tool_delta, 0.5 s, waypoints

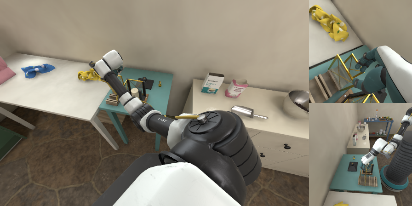R -250 489 607, -7 99 8, -29 -9 95, 22, tips 15 29 124, 24 65 126, 6 65 125, -10 40 66, -22 39 59. Base. Head -47 51. Camera 674, 1 79 62, 100 -1 0

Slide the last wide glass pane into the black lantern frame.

R517519511494506558501t500500500i500500500m500500500r500500500l500500500 B500500500
